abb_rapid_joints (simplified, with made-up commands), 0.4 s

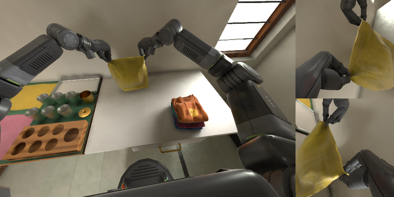R joints 87 29 -67 81 68 -57 -2, 643 -70 1091, 36 2 -93, 62 74 26, 0, tips 15 42 124, 22 51 126, 6 49 126, -12 47 122, -28 49 109. L joints 90 39 -73 82 79 -52 -9, 643 137 1090, 36 -3 -93, -62 74 -26, 0, tips 14 -41 125, 22 -52 126, 2 -50 125, -13 -47 121, -28 -49 109. Torso joints 295. Base. Head -8 48. Camera 90 -11 1381, 63 -9 -77, -14 -99 1
T_ROB_R: MoveAbsJ [86.9,29.4,-67.3,81.2,68.0,-56.8,-1.8], v10, fine, tool0;
T_ROB_R: g_MoveTo 0.0;
T_ROB_R: Set_thumb [15.2,42.3,124.3];
T_ROB_R: Set_index [22.2,51.0,125.9];
T_ROB_R: Set_middle [5.6,49.1,125.5];
T_ROB_R: Set_ring [-12.4,47.2,121.7];
T_ROB_R: Set_little [-27.9,49.3,109.2];
T_ROB_L: MoveAbsJ [90.1,38.7,-72.8,82.2,78.6,-52.1,-9.0], v10, fine, tool0;
T_ROB_L: g_MoveTo 0.0;
T_ROB_L: Set_thumb [14.3,-41.2,124.9];
T_ROB_L: Set_index [21.8,-52.1,126.2];
T_ROB_L: Set_middle [1.5,-49.9,125.5];
T_ROB_L: Set_ring [-12.7,-47.3,121.1];
T_ROB_L: Set_little [-27.8,-49.0,109.2];
Set_torso [295.2];
Set_base [0.0,0.0,0.0];
Set_head [-8.0,48.0];

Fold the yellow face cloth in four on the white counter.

T_ROB_R: MoveAbsJ [82.1,30.9,-68.7,84.2,64.2,-53.2,0.3], v150, fine, tool0;
T_ROB_R: g_MoveTo 0.2;
T_ROB_R: Set_thumb [21.2,84.9,97.6];
T_ROB_R: Set_index [17.6,24.2,111.8];
T_ROB_R: Set_middle [4.9,36.6,118.2];
T_ROB_R: Set_ring [-12.4,47.8,121.7];
T_ROB_R: Set_little [-27.9,49.8,109.2];
T_ROB_L: MoveAbsJ [86.2,40.5,-75.3,85.2,75.6,-47.3,-6.9], v150, fine, tool0;
T_ROB_L: Set_thumb [21.2,-86.0,96.9];
T_ROB_L: Set_index [17.9,-23.9,111.3];
T_ROB_L: Set_middle [5.6,-36.6,117.4];
T_ROB_L: Set_little [-27.7,-49.0,109.2];
Set_base [0.0,0.1,0.0];
